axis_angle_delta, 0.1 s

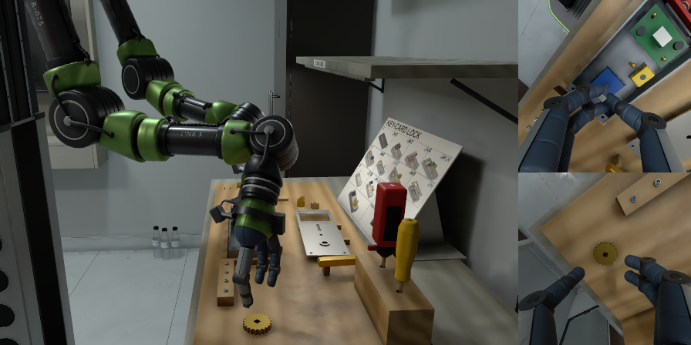R 469 -417 92, 0 0 -100, 46 89 0, 52, tips 0 -35 146, 12 34 147, -12 34 147. L 473 -128 83, -16 -4 -99, 76 63 -15, 0, tips 0 7 144, 12 -9 146, -12 -1 144. Base. Camera 439 -1056 465, 5 96 -27, 100 -5 0

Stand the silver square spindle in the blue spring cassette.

right position: 0.0 0.0 0.0; gripper: 5.3; thumb: 0.0 0.0 0.0; index: 0.0 0.0 0.0; middle: 0.0 0.0 0.0
left position: 0.0 0.0 -0.5; rotation: -0.41 -0.91 -0.09 0.1; thumb: 0.0 -1.0 -0.5; index: 0.0 1.8 -0.9; middle: 0.0 0.5 -0.3
base: 0.0 0.0 0.0
